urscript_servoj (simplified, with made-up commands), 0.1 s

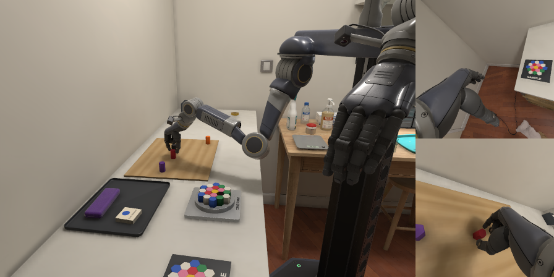R joints 11 35 55 88 -34 -71 8, 372 -599 52, 0 0 -100, 22 -98 0, 18, tips 15 24 124, 15 71 126, 7 43 74, -10 40 65, -21 39 60. L joints 44 87 -52 89 62 -98 33, 559 240 353, 0 0 -100, -100 0 0, 96, tips 15 12 123, 21 -106 124, 4 -106 125, -13 -107 122, -28 -104 102. Torso joints 602. Base. Camera 957 401 522, -58 -74 -34, -79 62 -1
right: servoj([0.1918, 0.6125, 0.9514, 1.5429, -0.5956, -1.2430, 0.1334])
right: rq_move(206)
right: set_thumb([0.015, 0.024, 0.124])
right: set_index([0.015, 0.071, 0.126])
right: set_middle([0.007, 0.043, 0.074])
right: set_ring([-0.010, 0.040, 0.065])
right: set_little([-0.021, 0.039, 0.060])
left: servoj([0.7751, 1.5266, -0.9112, 1.5611, 1.0810, -1.7109, 0.5759])
left: rq_move(0)
left: set_thumb([0.015, 0.012, 0.123])
left: set_index([0.021, -0.106, 0.124])
left: set_middle([0.004, -0.106, 0.125])
left: set_ring([-0.013, -0.107, 0.122])
left: set_little([-0.028, -0.104, 0.102])
set_torso([0.602])
set_base([0.000, 0.000, 0.0000])

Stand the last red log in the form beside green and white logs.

right: servoj([0.1911, 0.6091, 0.9526, 1.5402, -0.5931, -1.2380, 0.1353])
right: set_thumb([0.015, 0.023, 0.124])
right: set_middle([0.006, 0.043, 0.073])
set_base([0.000, 0.000, 0.0003])
